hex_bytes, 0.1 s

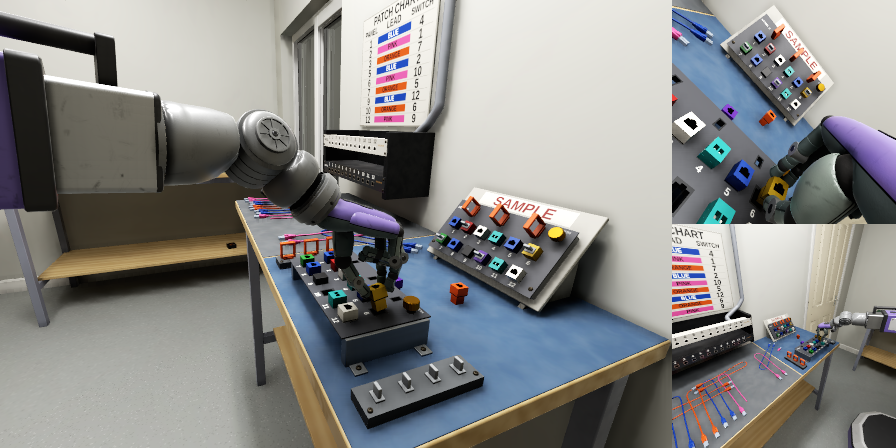R 58 202 388, 23 97 -8, 91 -18 38, 16, tips 15 30 122, 24 61 122, 6 61 123, -8 29 64, -17 31 56. Base. Camera 285, 0 29 96, 100 -2 0

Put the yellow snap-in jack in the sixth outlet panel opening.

8097FD814800800800FE6800800800800800800800800800800800800800800800800800800
